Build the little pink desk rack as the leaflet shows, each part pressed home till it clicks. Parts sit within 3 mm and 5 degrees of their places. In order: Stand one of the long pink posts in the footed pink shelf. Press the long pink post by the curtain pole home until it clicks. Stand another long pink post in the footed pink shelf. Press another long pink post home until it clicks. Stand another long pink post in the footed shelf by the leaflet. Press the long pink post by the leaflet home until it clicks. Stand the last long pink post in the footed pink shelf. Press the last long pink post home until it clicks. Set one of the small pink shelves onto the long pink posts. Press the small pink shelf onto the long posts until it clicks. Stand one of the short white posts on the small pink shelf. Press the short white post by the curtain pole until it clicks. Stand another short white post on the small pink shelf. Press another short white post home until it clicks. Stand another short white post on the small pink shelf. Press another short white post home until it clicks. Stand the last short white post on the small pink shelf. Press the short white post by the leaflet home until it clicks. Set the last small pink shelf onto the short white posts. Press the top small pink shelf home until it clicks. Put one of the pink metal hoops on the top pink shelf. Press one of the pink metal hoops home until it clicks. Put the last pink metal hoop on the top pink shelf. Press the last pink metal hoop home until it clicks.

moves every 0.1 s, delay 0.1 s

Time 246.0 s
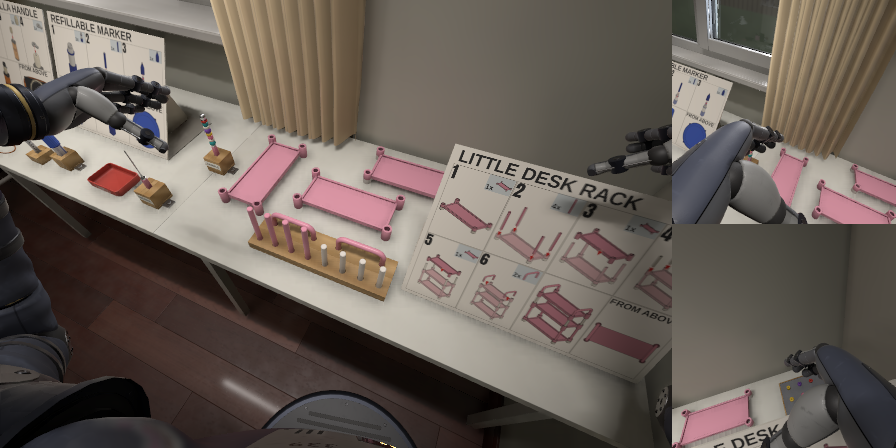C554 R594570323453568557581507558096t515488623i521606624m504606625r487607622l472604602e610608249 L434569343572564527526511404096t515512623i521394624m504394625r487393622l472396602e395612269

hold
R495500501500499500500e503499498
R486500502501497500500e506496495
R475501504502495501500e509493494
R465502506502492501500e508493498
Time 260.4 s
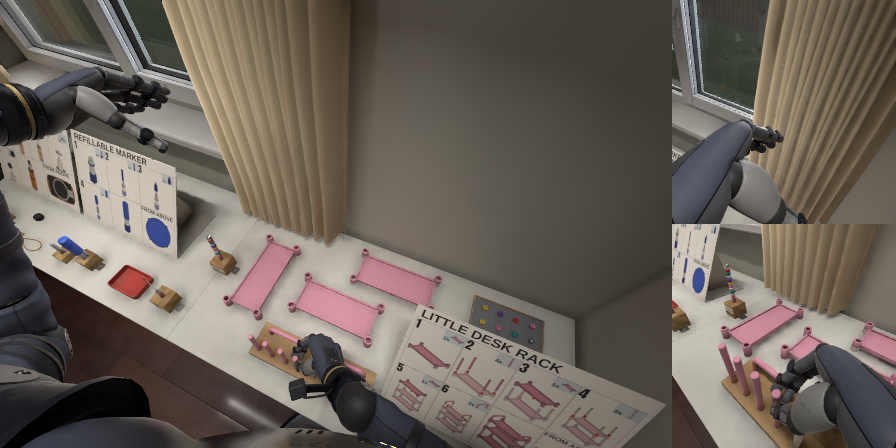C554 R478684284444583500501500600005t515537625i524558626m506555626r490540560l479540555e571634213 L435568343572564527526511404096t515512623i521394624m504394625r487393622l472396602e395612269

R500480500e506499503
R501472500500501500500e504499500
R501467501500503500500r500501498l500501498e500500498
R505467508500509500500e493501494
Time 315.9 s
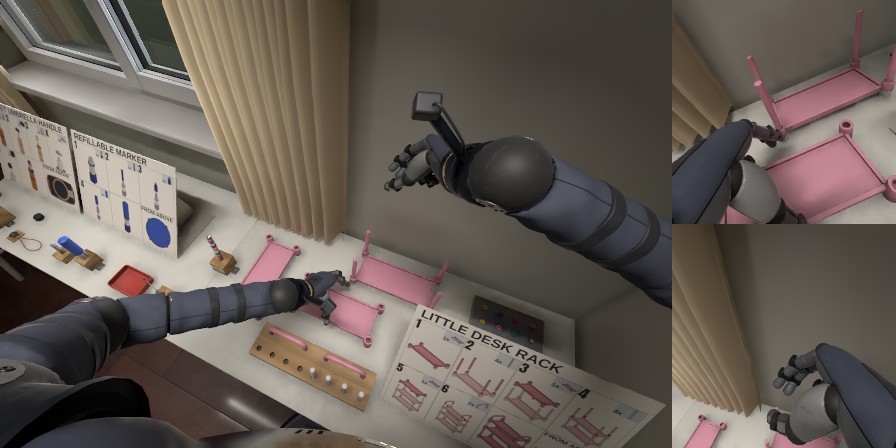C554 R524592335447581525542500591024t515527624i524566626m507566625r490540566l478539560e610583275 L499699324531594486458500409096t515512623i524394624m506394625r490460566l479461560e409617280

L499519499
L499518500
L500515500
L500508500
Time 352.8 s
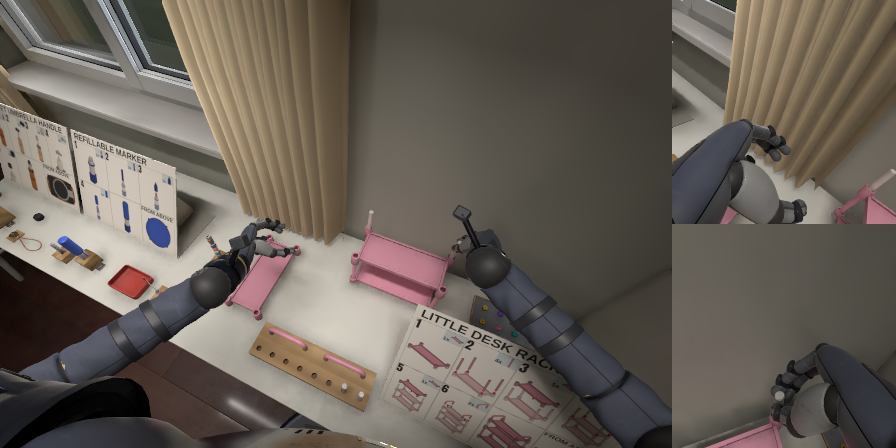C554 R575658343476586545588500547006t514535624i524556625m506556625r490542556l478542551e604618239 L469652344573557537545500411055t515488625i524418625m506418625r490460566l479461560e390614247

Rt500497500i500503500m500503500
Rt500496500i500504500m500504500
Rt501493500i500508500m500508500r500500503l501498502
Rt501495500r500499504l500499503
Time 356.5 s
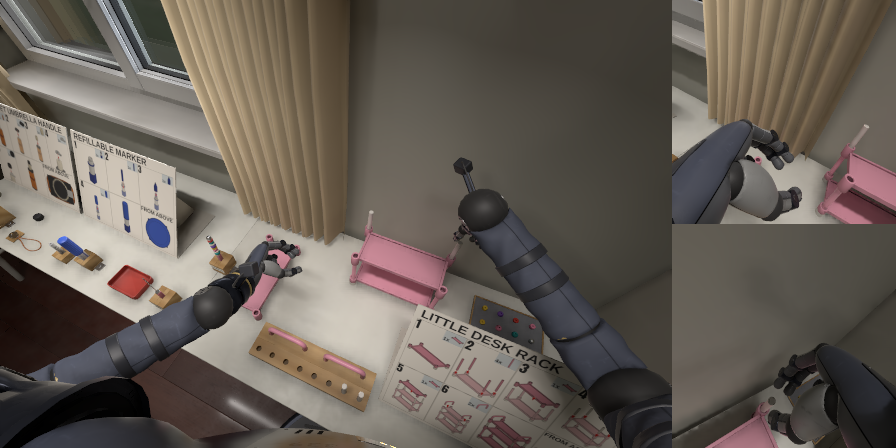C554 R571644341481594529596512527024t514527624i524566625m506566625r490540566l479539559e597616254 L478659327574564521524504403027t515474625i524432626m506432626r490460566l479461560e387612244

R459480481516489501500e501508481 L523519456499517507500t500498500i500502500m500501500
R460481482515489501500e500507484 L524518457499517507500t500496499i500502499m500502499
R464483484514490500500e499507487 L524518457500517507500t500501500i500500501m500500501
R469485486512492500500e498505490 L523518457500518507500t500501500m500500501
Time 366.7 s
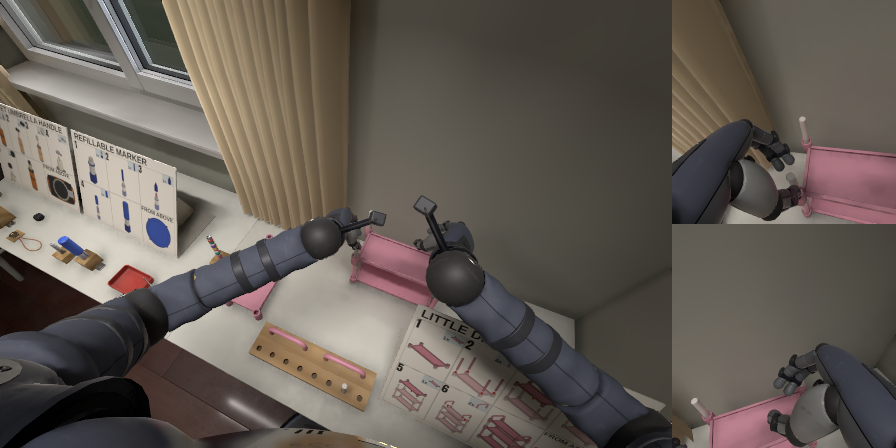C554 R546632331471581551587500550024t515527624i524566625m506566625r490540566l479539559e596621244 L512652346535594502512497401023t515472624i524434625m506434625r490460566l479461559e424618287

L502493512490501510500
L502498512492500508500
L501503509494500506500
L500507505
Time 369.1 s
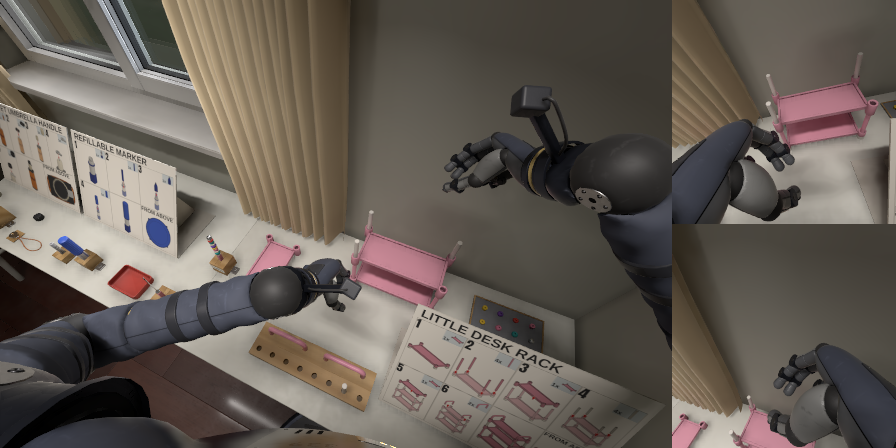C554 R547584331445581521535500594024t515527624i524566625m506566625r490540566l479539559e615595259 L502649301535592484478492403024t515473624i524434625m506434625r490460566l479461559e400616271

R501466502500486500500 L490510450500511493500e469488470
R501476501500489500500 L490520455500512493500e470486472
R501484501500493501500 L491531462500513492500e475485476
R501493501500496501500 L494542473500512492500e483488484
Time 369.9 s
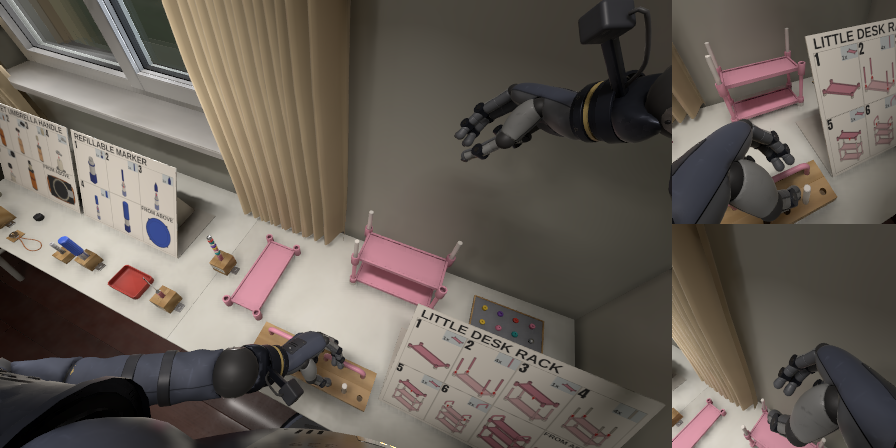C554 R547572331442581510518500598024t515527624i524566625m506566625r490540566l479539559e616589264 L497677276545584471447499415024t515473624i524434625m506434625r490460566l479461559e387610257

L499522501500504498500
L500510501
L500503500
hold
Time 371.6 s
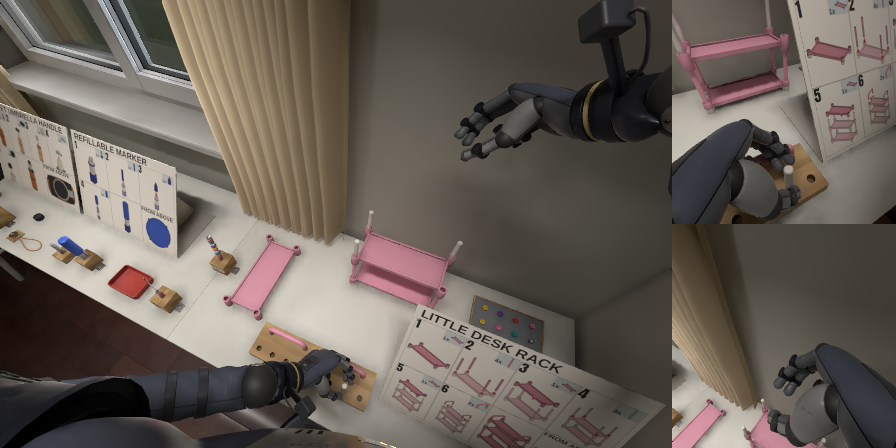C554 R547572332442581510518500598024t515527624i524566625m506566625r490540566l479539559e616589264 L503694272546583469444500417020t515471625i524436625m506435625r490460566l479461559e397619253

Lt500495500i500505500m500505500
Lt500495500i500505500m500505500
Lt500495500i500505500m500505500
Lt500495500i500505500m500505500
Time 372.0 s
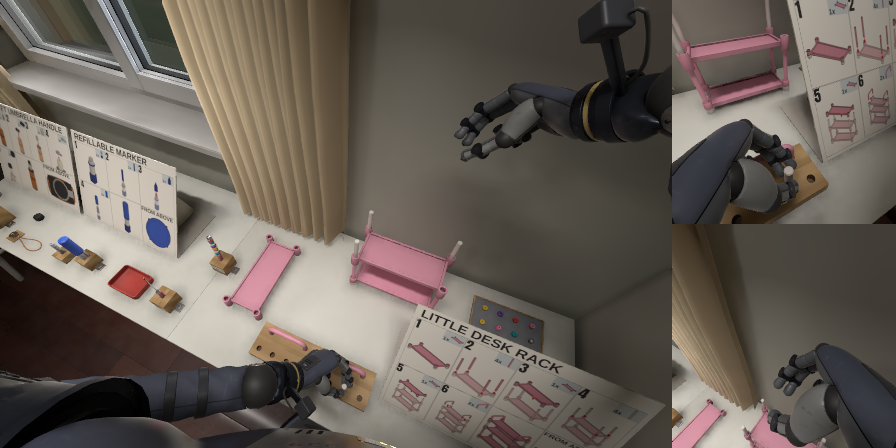C554 R547572332442581510518500598024t515527624i524566625m506566625r490540566l479539559e616589264 L503693272546583469444500417007t515465625i524443626m506442626r490460566l479461559e397619252

Lt500498499i500501499m500501499
Lt501493497i499503498m500502498r500499499l500500499
Lt501488496i498504498m499504498r500500497l500500497
Lt501486495i498506498m499506497l501500497
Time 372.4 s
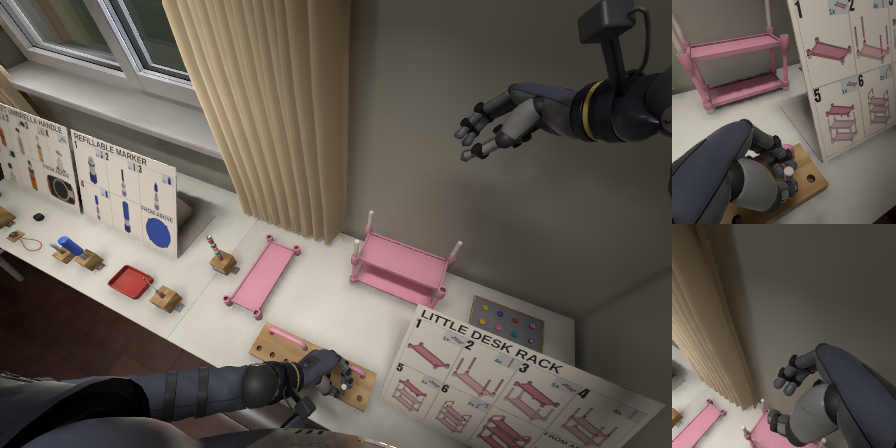C554 R547572332442581510518500598024t515527624i524566625m506566625r490540566l479539559e616589264 L503693272546583469444500417006t515464624i524443625m507443625r490460565l479461559e397619253

Lt501488496r500500497
Li499507498r500500497l501499498
Ll501500498
Lr500500497l500500498
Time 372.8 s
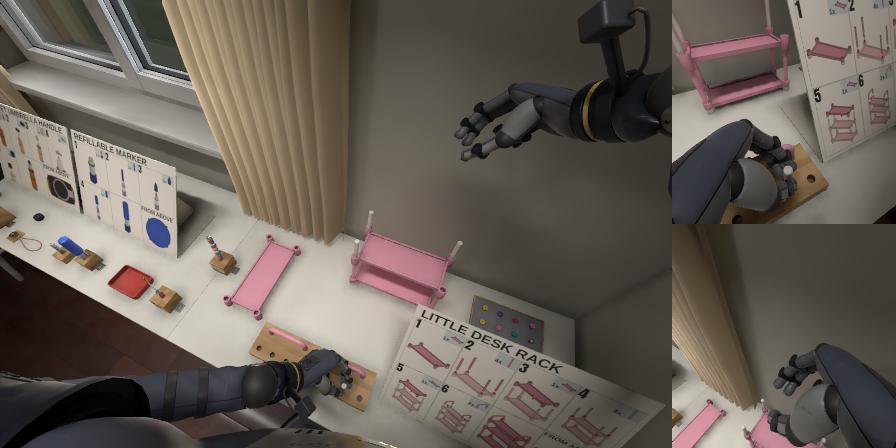C554 R547572332442581510518500598024t515527624i524566625m506566625r490540566l479539559e616589264 L503693272546583469444500417004t515463624i524444625m506443625r490460561l479460556e397619253

L500498500r500500497l500500498
L501490500
L501481501r500499498l500499498
L503473503500501500500
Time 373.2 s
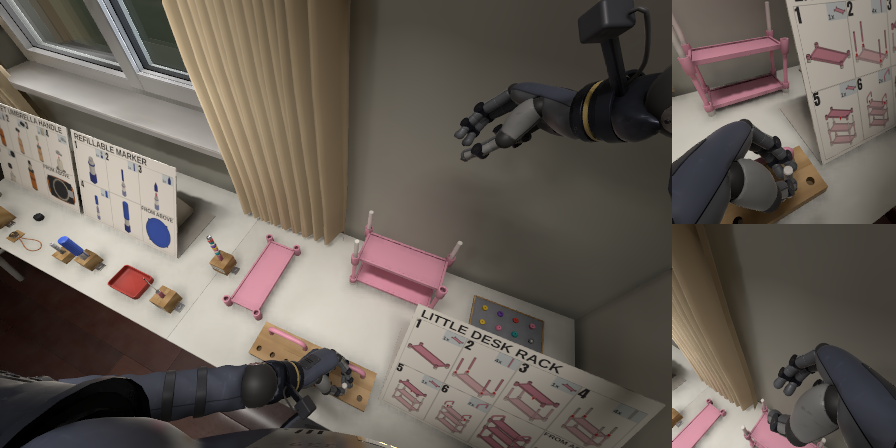C554 R547572332442581510518500598024t515527624i524566625m506566625r490540566l479539559e616589264 L504689272546583469445500417004t515463624i524444625m506443625r491460558l479460553e395618253

L506468505e493491518
L512464510500502500500r499499499l500499499
L519461515500504500500
L524458519500505500500
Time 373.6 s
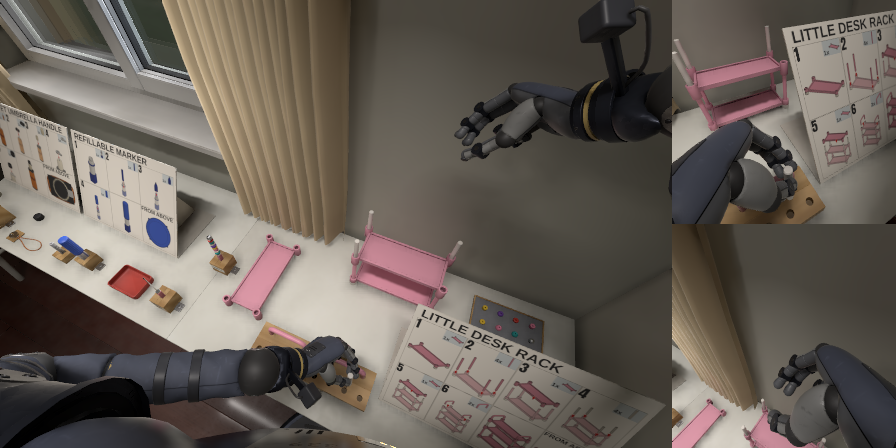C554 R547572332442581511518500598024t515527624i524566625m506566625r490540566l479539559e616589264 L507676275545583468443500418004t515463624i524444625m506443625r490459557l479459552e394615260

L525456521501505500500r500499499l500499499
L524455523501505501500
L521456526501505501500
L519458530501505500500
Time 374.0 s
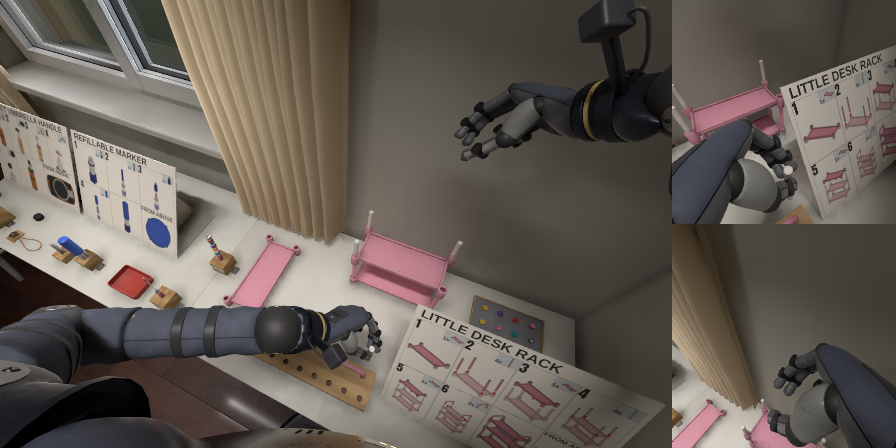C554 R547572332442581511518500598024t515527624i524566625m506566625r490540566l479539559e616589264 L518657285542584466437500422004t515463624i524444625m506443625r490458556l478458551e400613275

L518461534500504500500e518480542
L524466536500504500500e524480542
L530473537501505501500
L537482536501505501500
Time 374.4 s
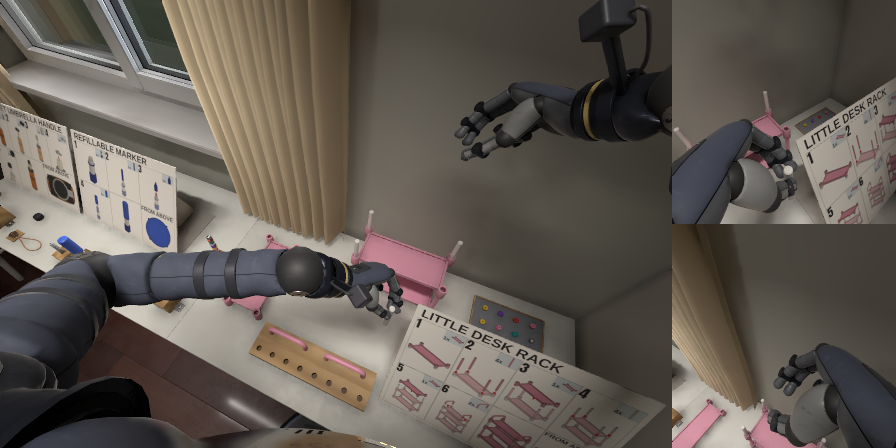C554 R547572331442581511518500598024t515527624i524566625m506566625r490540566l479539559e616589264 L527642299539585464432501427004t515463624i524444625m506443625r490458556l478458551e409605293

L542488534501504500500
L544493532501504500500
L545497531501504500500
L547505525501504500500
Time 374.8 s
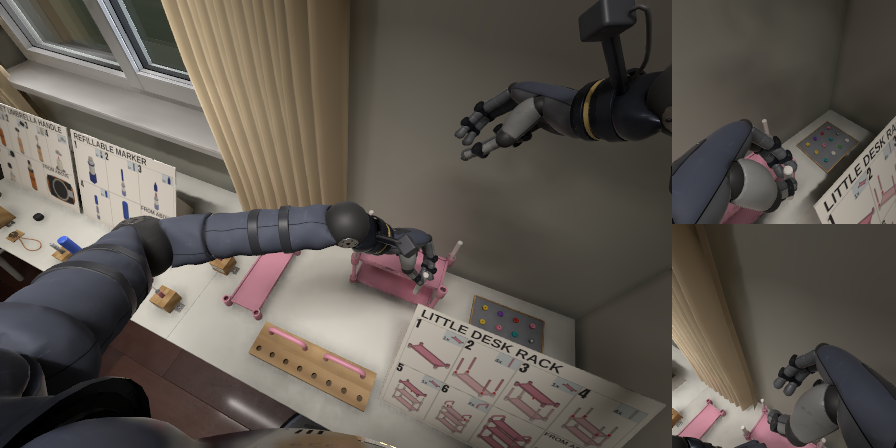C554 R547572332442581511518500598024t515527624i524566625m506566625r490540566l479539559e616589264 L545637314536585462427501432004t515463624i524444625m506443625r490458556l478458551e426600306

L546513517502505500500
L537524511502505500500e540500501
L524531507501504500500e529503497
L511529504
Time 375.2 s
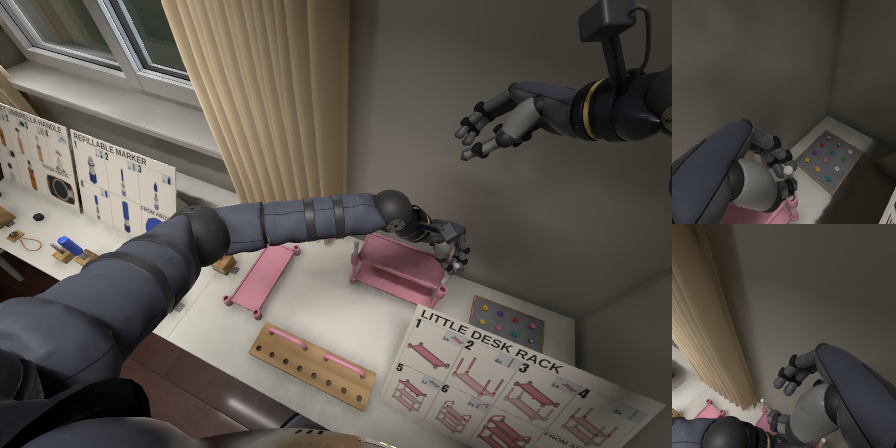C554 R547572331442581510518500598024t515527624i524566625m506566625r490540566l479539559e616589264 L562644321532586461422501438004t515463624i524444625m506443625r490458556l478458551e447598310

L503522501
L499512500501500500500
hold
hold
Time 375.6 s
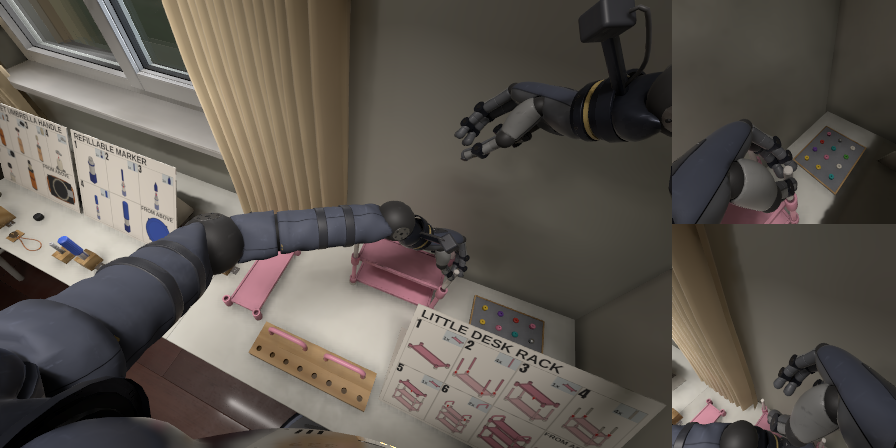C554 R547572331442581510518500598024t515527624i524566625m506566625r490540566l479539559e616589264 L564652321532586461421502439004t515463624i524444625m506443625r490458556l478458551e452601308

hold
L500503501499500498500
L499505502498500497500
L498506502498499497500
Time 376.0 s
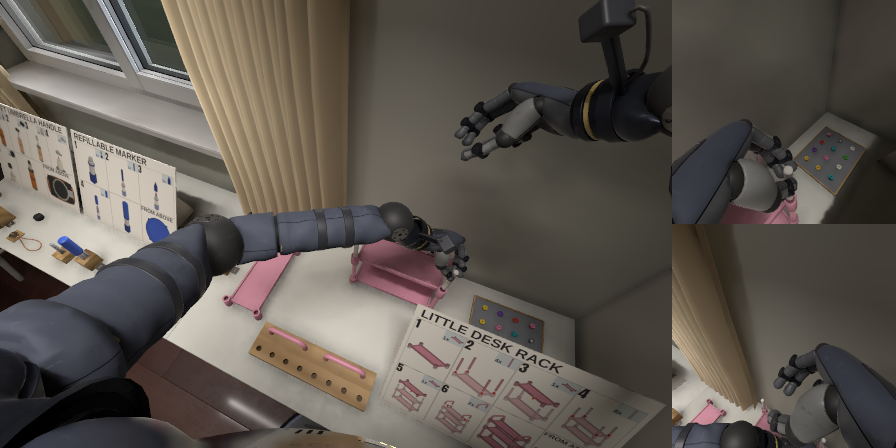C554 R547572332442581510518500598024t515527624i524566625m506566625r490540566l479539559e616589264 L564653322534585460421502439004t515463624i524444625m506443625r490458556l478458551e451602307

L499506501
L500507500499500499500
L501507500i498507497r500499500
L500508500
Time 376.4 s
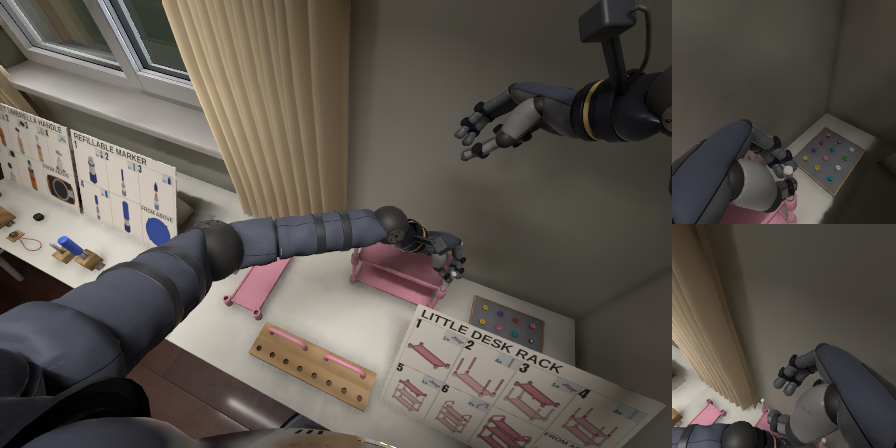C554 R547572332442581510518500598024t515527624i524566625m506566625r490540566l479539559e616589264 L564656322535584459421503439004t515463624i524444625m506443625r490458556l478458551e451603306

L500509500
L499506500
hold
hold
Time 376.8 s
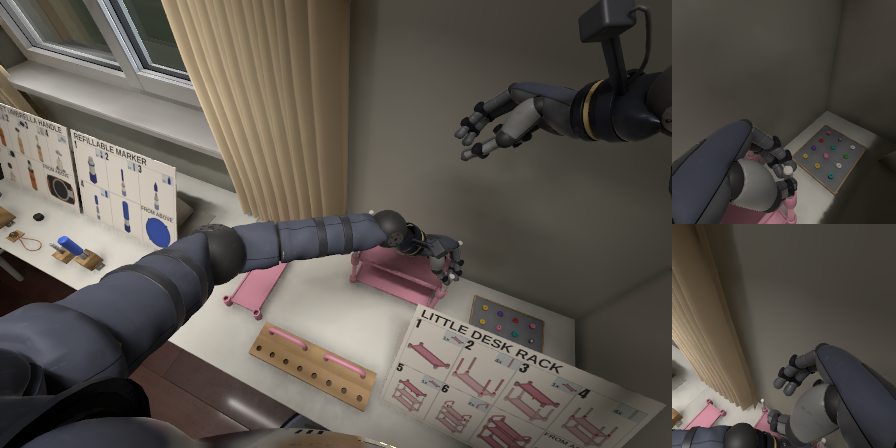C554 R547572332442581510518500598024t515527624i524566625m506566625r490540566l479539559e616589264 L564658322535584459421503439004t515463624i523444625m506443625r490457556l478458551e452604305

hold
Lt501494498i500504499m500503499
Lt500499500i500501500m500501500
Lt500501500i500498500m500498500
Lt500503500i499497500m500497500
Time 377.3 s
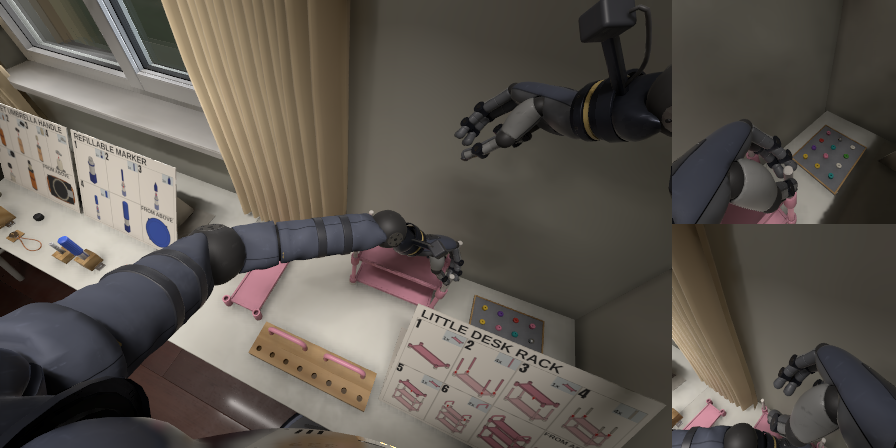C554 R547572332442581510518500598024t515527624i524566625m506566625r490540566l479539559e616589264 L564658322535584459421503439006t514464624i524443626m506443625r490457556l478458551e452604305

Lt500504500i500496500m500496500
Lt500508500i500493500m500493500r500501502l500501501
Lr500502504l501503503
Lr500501503l500501504
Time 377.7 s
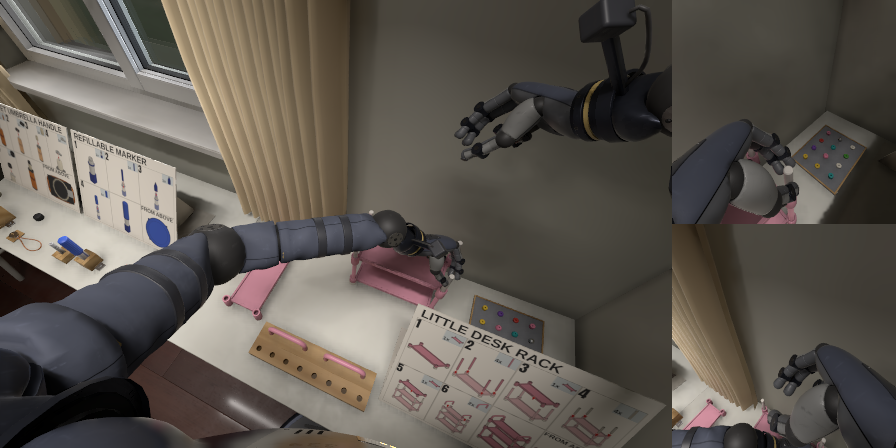C554 R547572332442581510518500598024t515527624i524566625m506566625r490540566l479539559e616589264 L564658322536584459421503439018t514470624i523437625m506437625r490458557l478459551e452604305

Lt501502500i500498500r500501506l500501503
Lm501499500l500501505
Lr500501505
Lr500500502l501500504
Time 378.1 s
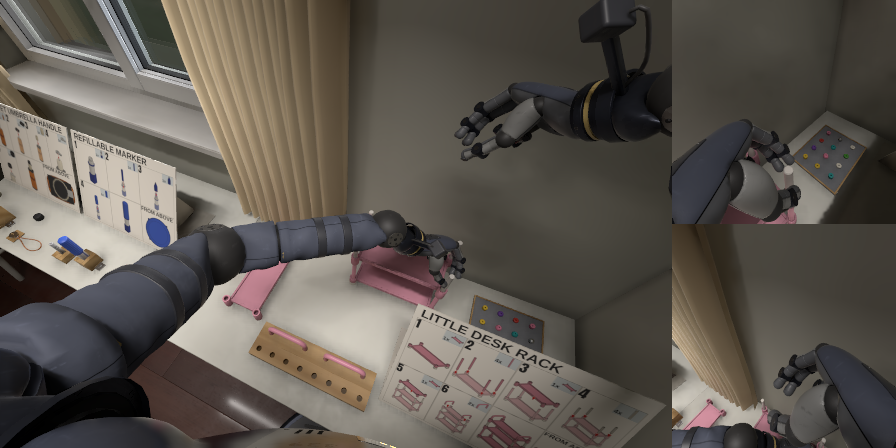C554 R547572332442581510518500598024t515527624i524566625m506566625r490540566l479539559e616589264 L564658322536584459421503439024t515473624i523434625m506434625r490460564l478461558e452604305

Lr500500502l501500502
hold
L501497499501500501500
L501493499502501504500
L501488499504501508500
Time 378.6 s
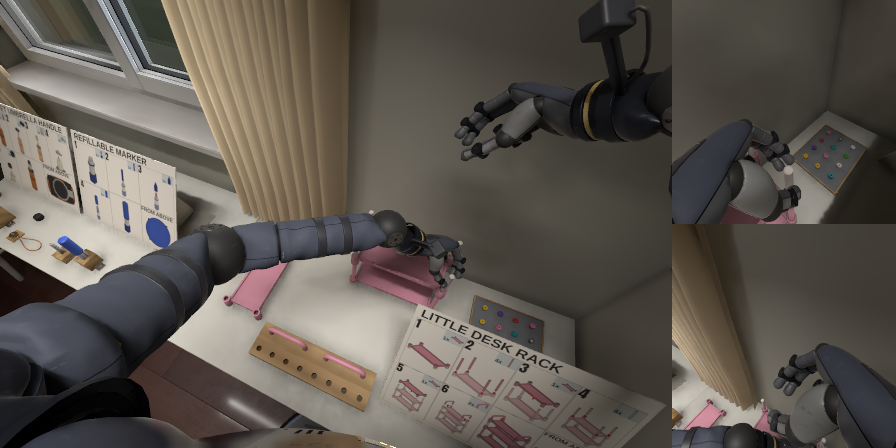C554 R547572331442581510518500598024t515527624i524566625m506566625r490540566l479539559e616589264 L564658322535584459421503438024t515473624i523434625m507434625r490460566l479461560e452604305

L502484500506501511500
L505483500507501513500
L508486502507500515500
L511491504507500515500e529477507
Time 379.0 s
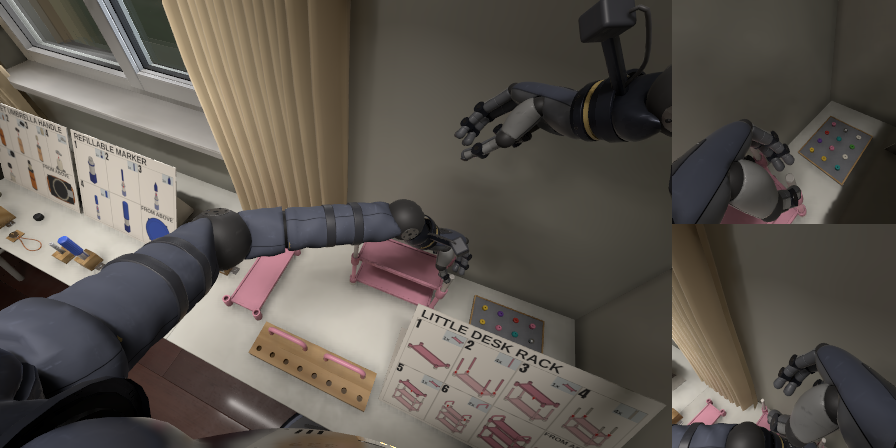C554 R547572332442581510518500598024t515527624i524566625m506566625r490540566l479539559e616589264 L565652322521591466420496440024t515473624i523434625m507434625r490460566l479461560e456598309

L512496505506501513500
L509502505505501509500
L505507502503500505500
R499500500 L502509501
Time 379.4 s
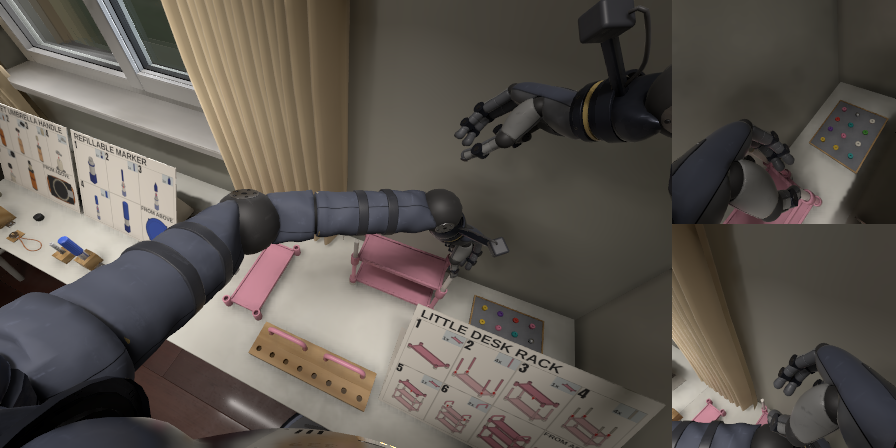C554 R547572332442581510518500598024t515527624i524566625m506566625r490540566l479539559e616589264 L568651324504596474422487439024t515473624i523434625m507434625r490460566l479461560e468591310

L500510500
L500510500
L499511500
L499513499t499499500
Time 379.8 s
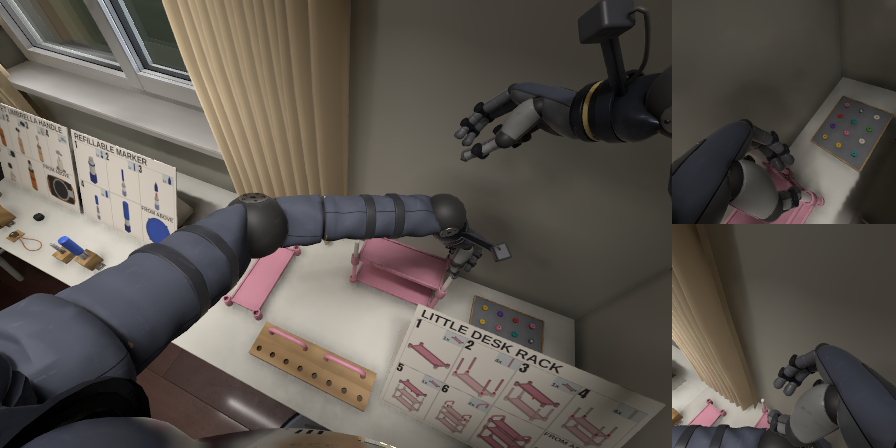C554 R547572332442581511518500598024t515527624i524566625m506566625r490540566l479539559e617589264 L570654325503597475422486439025t516474624i523434625m507434625r490460566l479461560e471592309

L499513500500500501500
L499512500t499498500
hold
hold
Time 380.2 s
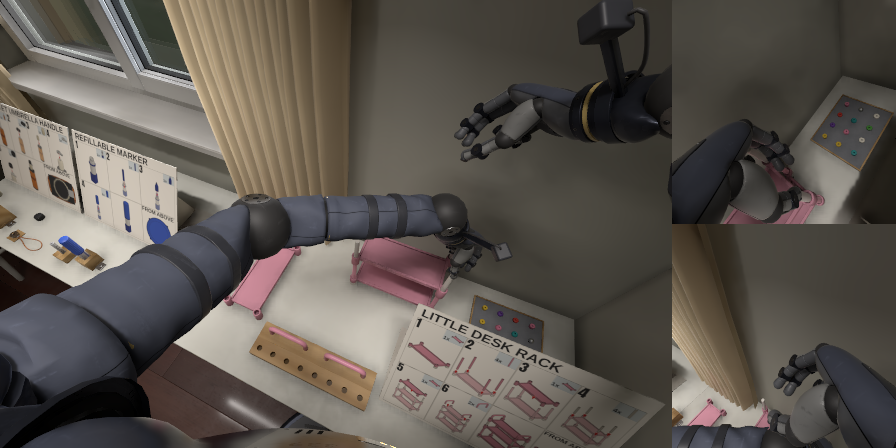C554 R547572332442581511518500598024t515527624i524566625m506566625r490540566l479539559e617589264 L570654325501597475422485439026t515474624i523434625m507434625r490460566l479461560e472591309

L498502499t499507501i500490500m500490500
L496493500t499518500i500482500m500482500
L486488503501495498500t499532499i500475500m500475500
L472486506501490497500t500529499i500474500m500474500
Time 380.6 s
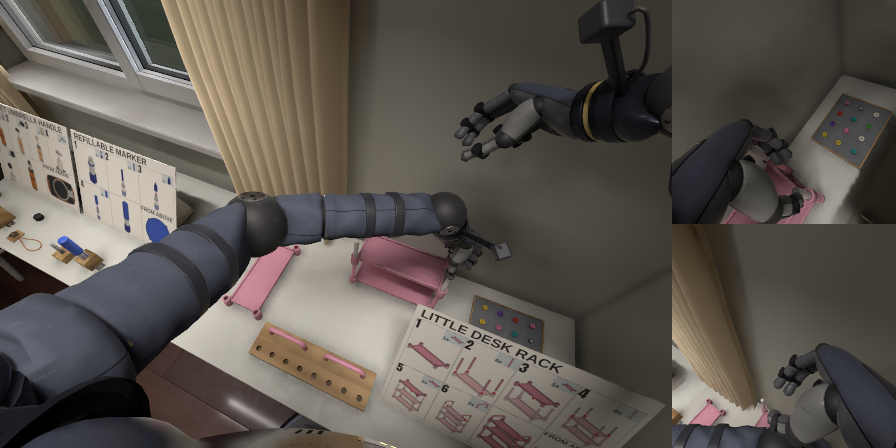C554 R547572331442580510518500598024t515527624i524566625m506566625r490540566l479539559e616589264 L566651325502597475424486437059t514491625i523416626m507417625r490460566l479461560e466591310

L457491508500486497500t501522498i500478498m500477500e454501510
L449497509499483497500i500487498
L446500510499482498500
L446501511500482498500t500501500
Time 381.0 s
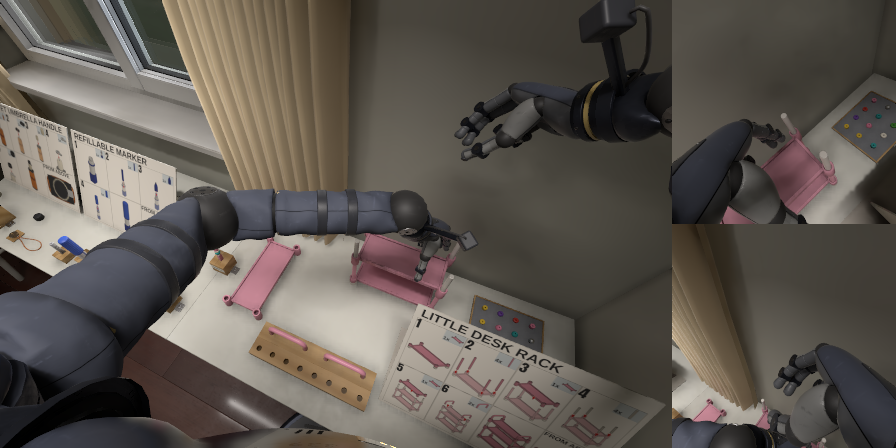C554 R547572332442581510518500598024t515527624i524566625m506566625r490540566l479539559e617589264 L550649329511597477438488423096t515512623i524395624m507394625r490460566l479461560e452592313

L447500511500482498500e449504493
L446500510499481498500e451502491
L446500510499481498500e453502488
L446501509500482498500e455502484
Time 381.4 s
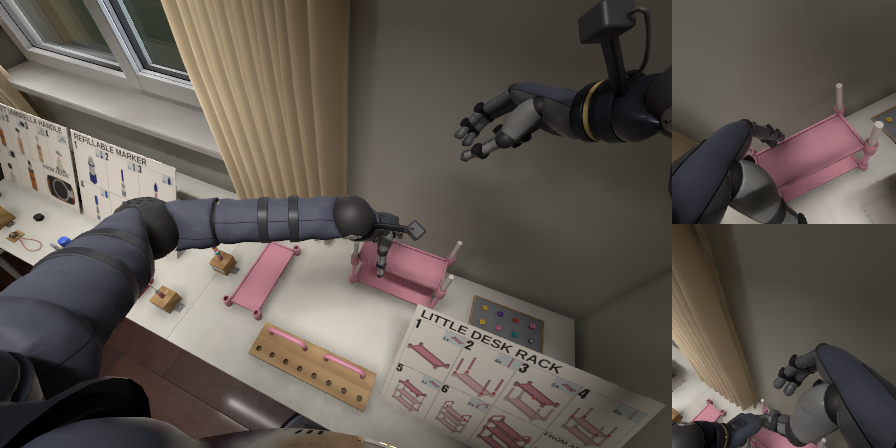C554 R547572332442581510518500598024t515527624i524566625m506566625r490540566l479539559e616589264 L527649333521596481461490408096t515512623i524394624m507394625r490460566l479461560e429594310

L446501510501482498500e456500482
L447501510501482498500e458498481
L447500510501481498500e461496480
L447500510501481498500e463494479
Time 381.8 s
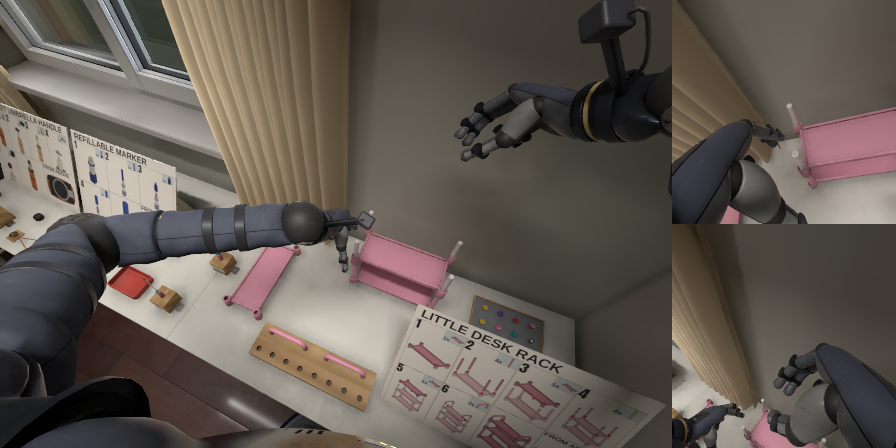C554 R547572332442581510518500598024t515527624i524566625m506566625r490540566l479539559e616589264 L504649338528595489488492401096t515512623i524394624m507394625r490460566l479461560e410595303

L447500510501482498500e465492479
L447501509501482498500e467491478
L447501509501482498500e470490478
L447501510502481499500e473490478
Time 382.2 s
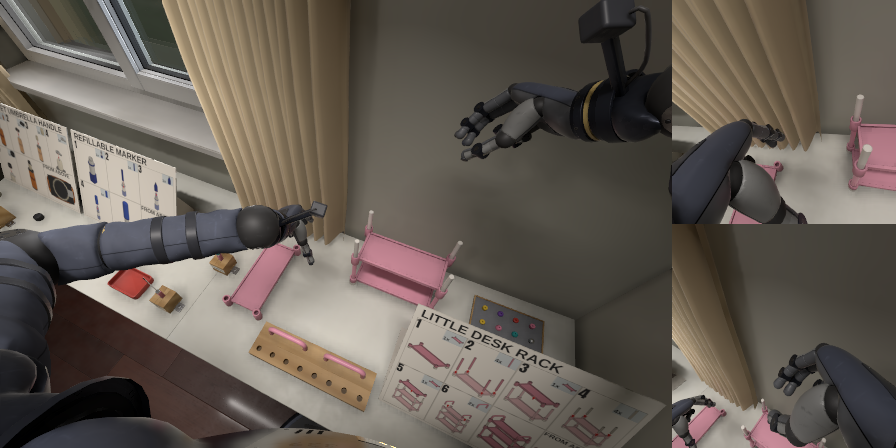C554 R547572332442581510518500598024t515527624i524566625m506566625r490540566l479539559e616589264 L481649343533594499515494401096t515512623i524394624m507394625r490460566l479461560e394591293

L449502510502481499500e477489480
L452505508502482498500
L458511507502482498500
L464517506502481499500
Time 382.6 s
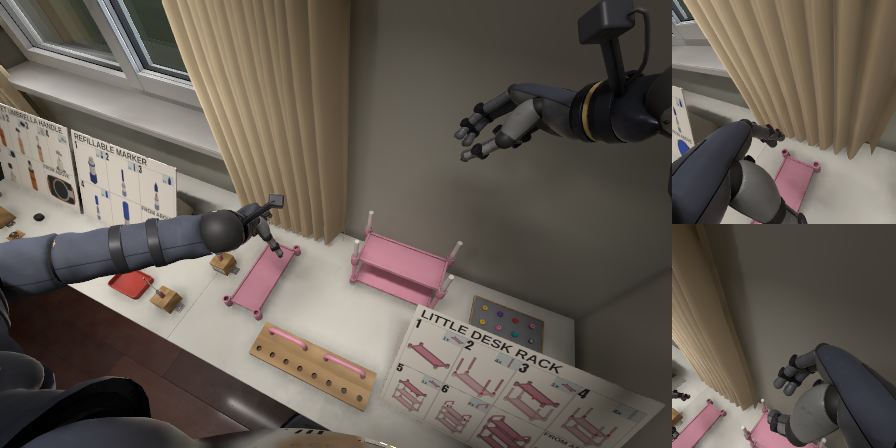C554 R547572332442581510518500598024t515527624i524566625m506566625r490540566l479539559e616589264 L459651347535593511542496409096t515512623i524394624m507394625r490460566l479461560e384587284

L471524505502481499500
L478531504502481499500
L486539502502481500500e513522500
L492545500502482500500
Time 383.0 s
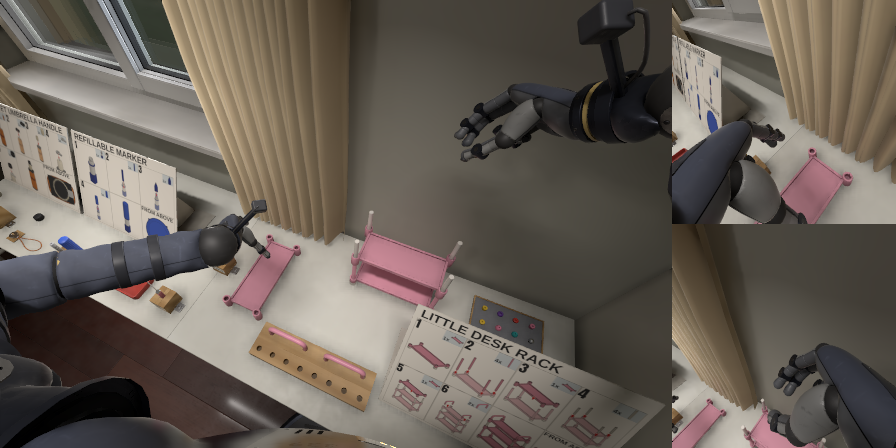C554 R547572332442581510518500598024t515527624i524566625m506566625r490540566l479539559e616589264 L448662350531592524565497424096t515512623i524394624m507394625r490460566l479461560e383591280

L497549499503482500500
L500551498503481500500
L501548498503483500500e532532500
L501542498502485500500e530526501
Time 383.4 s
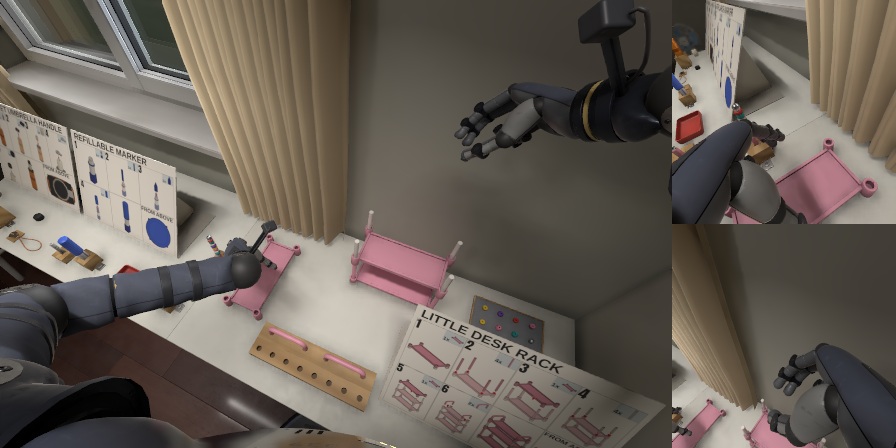C554 R547572332442581510518500598024t515527624i524566625m506566625r490540566l479539559e616589264 L446683350524591535583499445096t515512623i524394624m507394625r490460566l479461560e393604279

L501532499501489500500
L501522499501492500500
L500511500
hold
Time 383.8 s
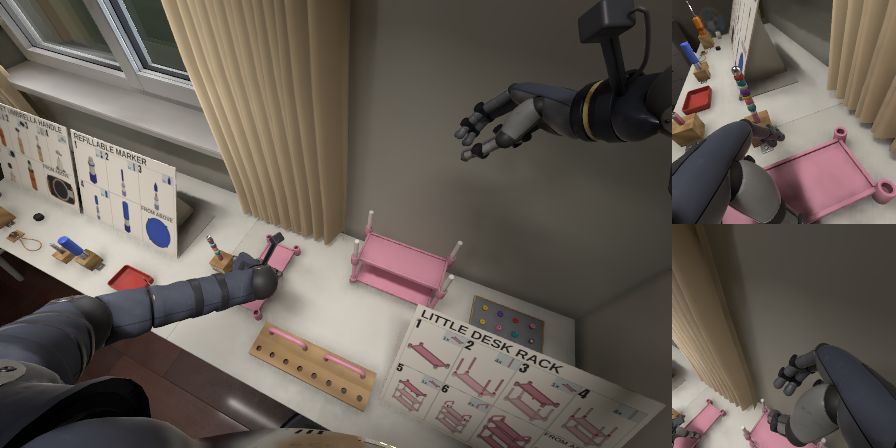C554 R547572332442581510518500598024t515527624i524566625m506566625r490540566l479539559e616589264 L446696350518590540591500458096t515512623i524394624m507394625r490460566l479461560e404614279

hold
hold
L500507500
L499515499
L499519499
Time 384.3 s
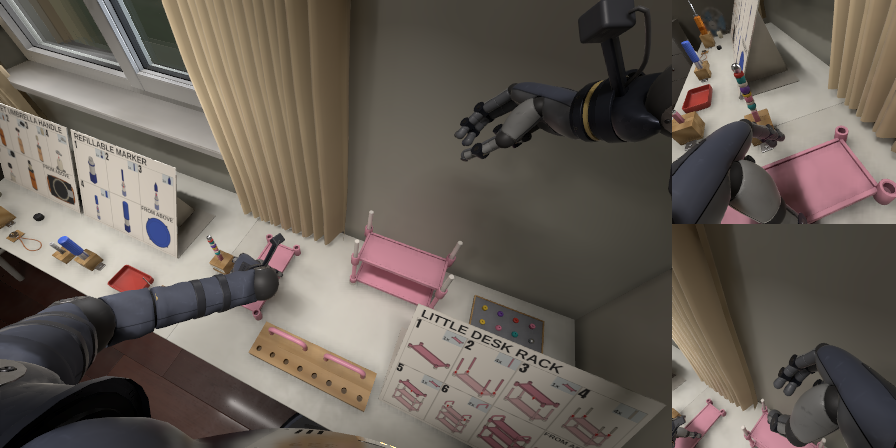C554 R547572332442581510518500598024t515527624i524566625m506566625r490540566l479539559e616589264 L446697350518590540591500458096t515512623i524394624m507394625r490460566l479461560e405614279

L499519500
L500517500
L500514499
L500508499
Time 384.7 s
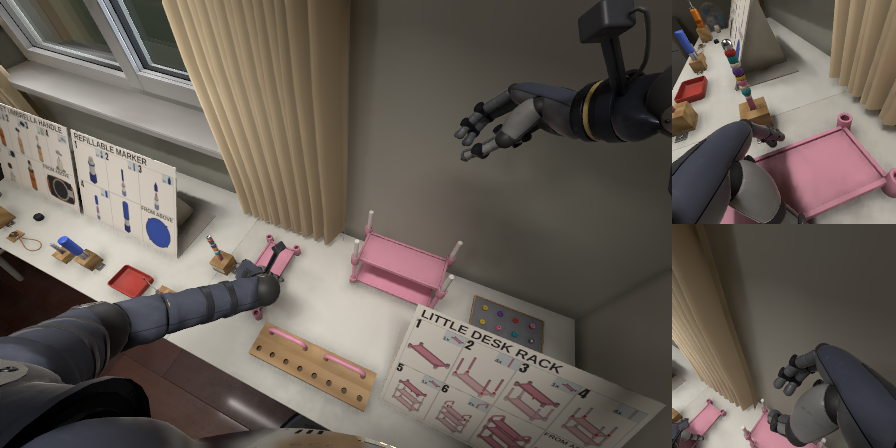C554 R547572332442581510518500598024t515527624i524566625m506566625r490540566l479539559e616589264 L446705350518590540591500458096t515512623i524394624m507394625r490460566l479461560e409617278

L500503500
hold
Lt500496501i500508501m500504500
Lt500495501i500509501m500505500
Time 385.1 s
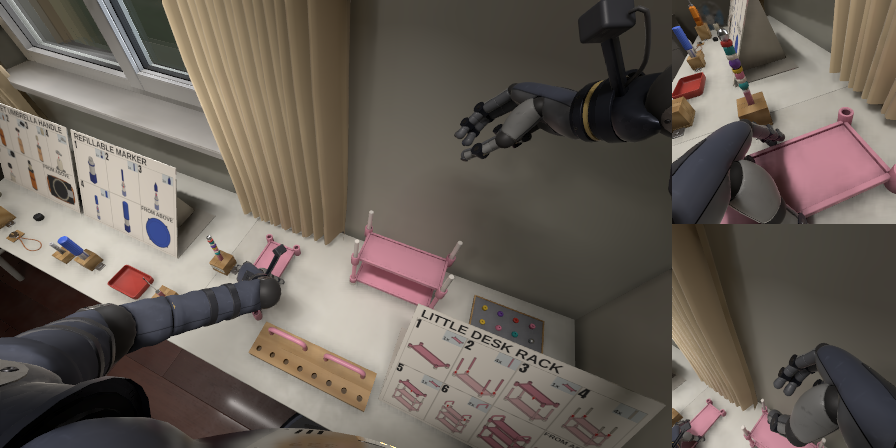C554 R547572332442581510518500598024t515527624i524566625m506566625r490540566l479539559e616589264 L446708350518590540591500458096t515512623i524394624m507394625r490460566l479461560e411618278

Lt500494501i500507501m500505500
Lt500496501i500499500m500505500
Lt500499501m500505500
Lm500505500
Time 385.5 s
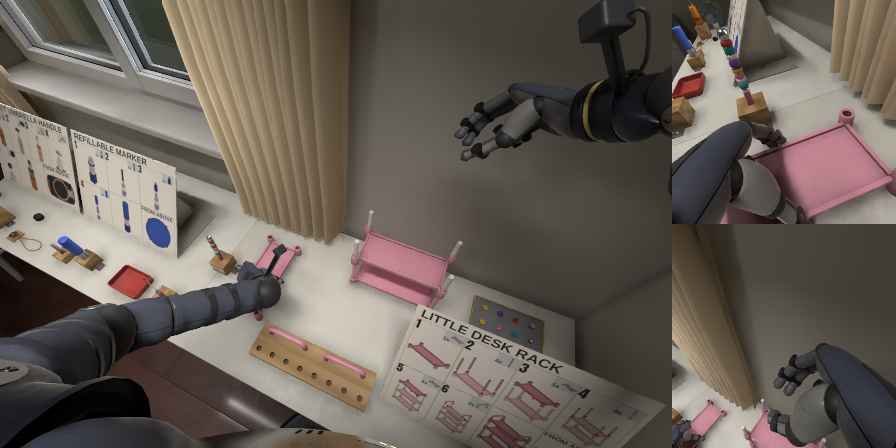C554 R547572332442581510518500598024t515527624i524566625m506566625r490540566l479539559e616589264 L446708350519590540591500458094t515509623i524400625m507400625r490460566l479461560e411618278

Lt500494502i500505501m500502500
Lt500487503i500508501m500504500r500500497l500500498
Lt500481504i500510502m500507501
Lr500500497l501500497
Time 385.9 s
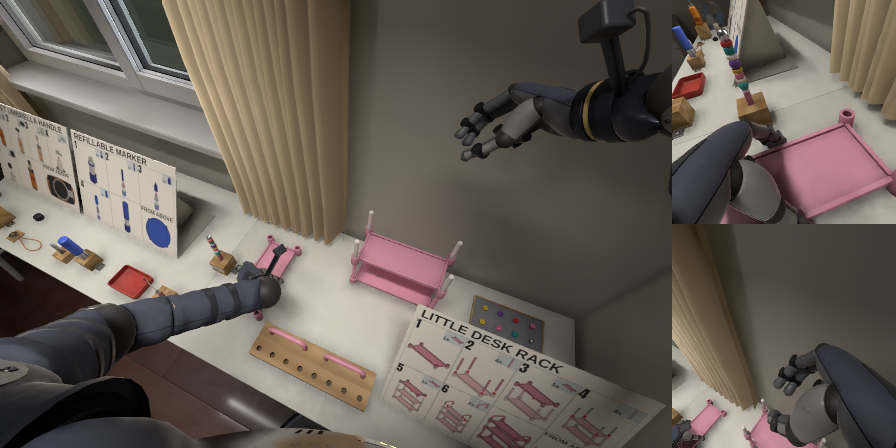C554 R547572332442581510518500598024t515527624i524566625m506566625r490540566l479539559e616589264 L446708350518590540591500458091t515508624i524402625m507401625r490460564l479461559e411618278

Lt500483503m500508501r500500497l501499497
Li499510501
Lr500500497l500500498
L500499500r500500497l500500498
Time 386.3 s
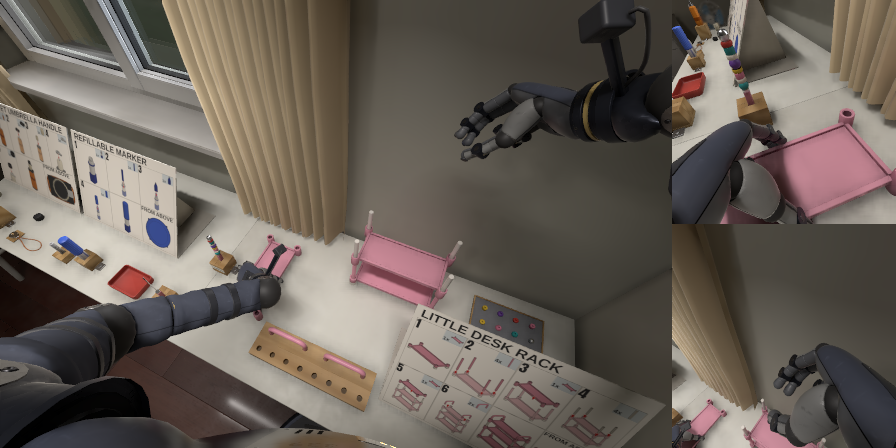C554 R547572332442581510518500598024t515527624i524566625m506566625r490540566l479539559e616589264 L446708350519590540591500458090t515507625i524401626m507401626r490460561l479460555e411618278

L500491499e494495503
L500480500r500499497l500499498e488491504
L499469501e483488503
L500462500e480486502
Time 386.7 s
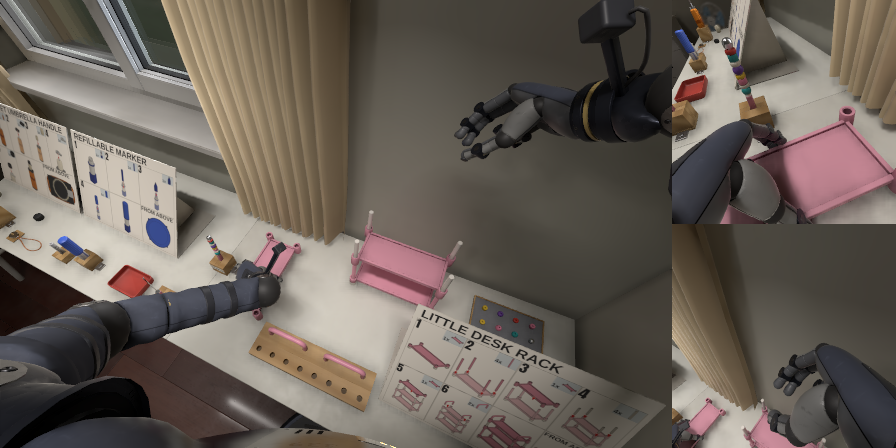C554 R547572332442581510518500598024t515527624i524566625m506566625r490540566l479539559e616589264 L446704349518590540591500458090t515507625i524402625m507401626r491459558l479460553e408616279

L500454500r499499499l500499499e479484503
L500449500e479482503
L500447501e480481504
L500446501t501484503r500499499l500499499e482481505
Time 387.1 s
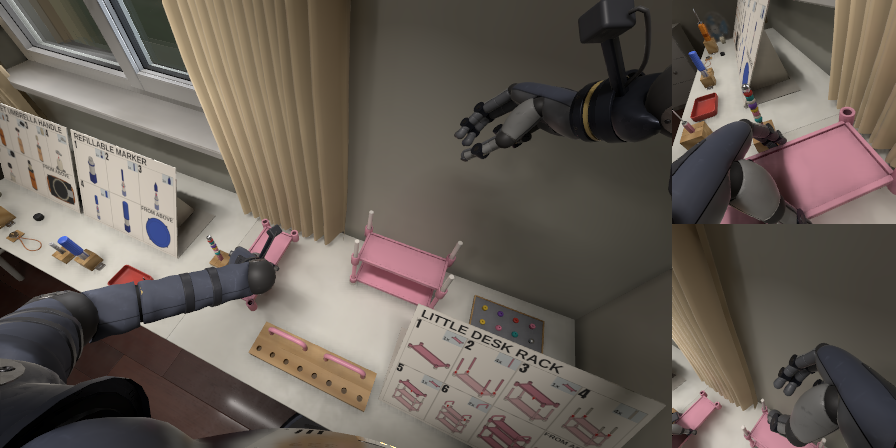C554 R547572332442581510518500598024t515527624i524566625m506566625r490540566l479539559e616589264 L446685349518590540591500458090t515507625i523402625m507401626r490458557l478459552e399609280

L500446500e484481505
L500446500e487481505
L501446501e489482506
L502446500e491483507
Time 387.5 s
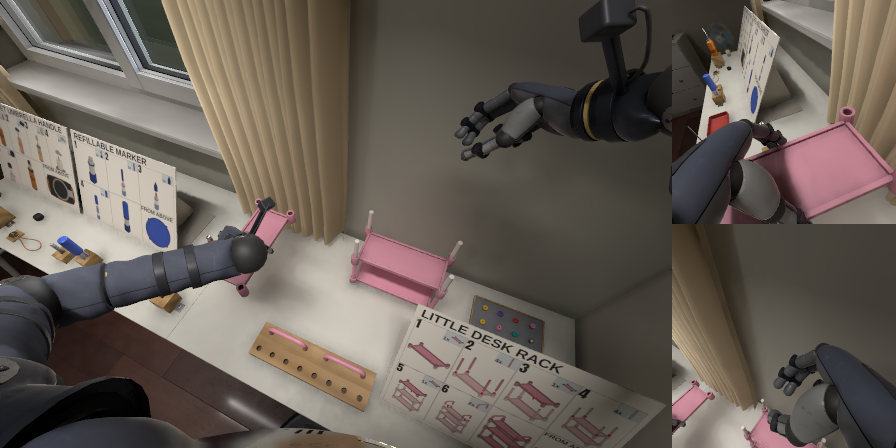C554 R547572332442581510518500598024t515527624i524566625m506566625r490540566l479539559e616589264 L446661349518590540591500458090t515507625i523402625m507402626r490457556l478458551e392601282

L506447496500503500500e492484507
L513451491500507500500e495486507
L523462484500512500500e499491506
L531475477500516500500e502497504
